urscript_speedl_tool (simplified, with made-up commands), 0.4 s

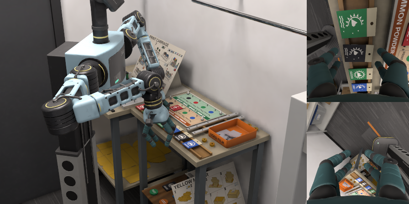R 15 731 1189, 17 98 -4, -96 17 23, 30, tips 19 -23 131, 19 23 131, -19 23 131, -19 -23 131. L 2 987 1883, 0 100 0, 90 0 44, 88, tips 19 52 131, 19 -52 131, -19 -52 131, -19 52 131. Base. Camera 1018, -1 44 90, 100 2 0

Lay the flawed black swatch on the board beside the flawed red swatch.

right: speedl(in_tool([0.000, 0.000, 0.000, 0.00, 0.00, 0.00]), a=5)
right: rq_move(186)
right: set_thumb([0.000, 0.000, 0.000])
right: set_index([0.000, 0.000, 0.000])
right: set_middle([0.000, 0.000, 0.000])
right: set_ring([0.000, 0.000, 0.000])
left: speedl(in_tool([0.000, 0.000, 0.039, 0.00, 0.00, 0.00]), a=5)
left: rq_move(54)
left: set_thumb([0.000, 0.000, 0.000])
left: set_index([0.000, 0.000, 0.000])
left: set_middle([0.000, 0.000, 0.000])
left: set_ring([0.000, 0.000, 0.000])
set_base([0.000, 0.000, 0.000])
